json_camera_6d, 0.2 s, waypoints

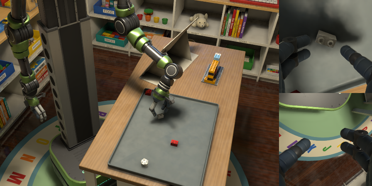R -577 143 1910, 27 87 41, 69 12 -72, 45, tips 0 -32 145, 12 30 147, -12 30 147. L 103 93 1677, -2 75 66, -80 39 -47, 45, tips 0 32 145, 12 -31 147, -12 -31 147. Base. Camera 1989, 1 -76 -65
{"right": {"position": [-0.577, 0.143, 1.910], "rotation": [0.671, -0.478, 0.567, 0.689, 0.118, -0.715], "gripper": 0.045, "thumb": [0.000, -0.032, 0.145], "index": [0.012, 0.030, 0.147], "middle": [-0.012, 0.030, 0.147]}, "left": {"position": [0.103, 0.093, 1.677], "rotation": [0.604, 0.531, -0.594, -0.797, 0.386, -0.465], "gripper": 0.045, "thumb": [0.000, 0.032, 0.145], "index": [0.012, -0.031, 0.147], "middle": [-0.012, -0.031, 0.147]}, "base": [0.000, 0.000, 0.000]}

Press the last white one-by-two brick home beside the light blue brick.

{"right": {"position": [-0.577, 0.142, 1.911], "rotation": [0.671, -0.477, 0.567, 0.689, 0.117, -0.715], "gripper": 0.045, "thumb": [0.000, -0.032, 0.145], "index": [0.012, 0.031, 0.147], "middle": [-0.012, 0.031, 0.147]}, "left": {"position": [0.103, 0.103, 1.685], "rotation": [0.604, 0.529, -0.596, -0.797, 0.385, -0.465], "gripper": 0.039, "thumb": [0.000, 0.028, 0.145], "index": [0.012, -0.026, 0.147], "middle": [-0.012, -0.027, 0.147]}, "base": [0.000, 0.000, 0.001]}
